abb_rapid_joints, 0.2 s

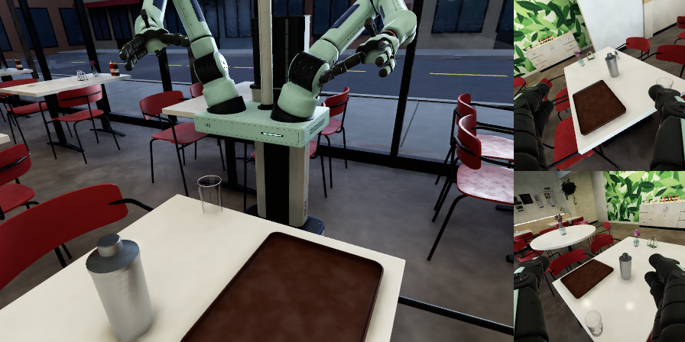R joints -15 -4 -11 142 99 44 -59, 512 -59 1235, 64 74 -19, 71 -67 -22, 150, tips 0 -87 177, 15 85 179, -15 85 179. L joints -7 -51 -53 142 16 37 -31, 334 451 1171, 91 -25 -32, -34 -91 -26, 150, tips 0 87 177, 15 -86 178, -15 -86 178. Torso joints 518. Camera 1180 653 1299, -77 -46 -44, -50 87 -4
T_ROB_R: MoveAbsJ [-15.2,-4.5,-10.9,142.1,98.8,43.6,-58.7], vmax, fine, tool0;
T_ROB_R: g_MoveTo 150.3;
T_ROB_R: Set_thumb [0.0,-87.3,177.0];
T_ROB_R: Set_index [15.2,85.4,178.6];
T_ROB_R: Set_middle [-15.2,85.4,178.6];
T_ROB_L: MoveAbsJ [-6.6,-50.9,-52.9,141.6,16.5,37.0,-31.1], vmax, fine, tool0;
T_ROB_L: g_MoveTo 150.3;
T_ROB_L: Set_thumb [0.0,87.3,176.8];
T_ROB_L: Set_index [15.2,-85.6,178.3];
T_ROB_L: Set_middle [-15.2,-85.6,178.3];
Set_torso [517.8];

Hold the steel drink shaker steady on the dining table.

T_ROB_R: MoveAbsJ [-15.8,0.9,-9.9,141.4,108.2,43.8,-67.6], vmax, fine, tool0;
T_ROB_R: g_MoveTo 132.8;
T_ROB_R: Set_thumb [0.0,-77.3,177.0];
T_ROB_R: Set_index [15.2,75.4,178.6];
T_ROB_R: Set_middle [-15.2,75.4,178.6];
T_ROB_L: MoveAbsJ [-5.9,-43.7,-47.5,141.3,19.5,32.7,-26.3], vmax, fine, tool0;
T_ROB_L: g_MoveTo 132.5;
T_ROB_L: Set_thumb [0.0,77.2,176.8];
T_ROB_L: Set_index [15.2,-75.5,178.4];
T_ROB_L: Set_middle [-15.2,-75.5,178.4];
Set_torso [519.1];
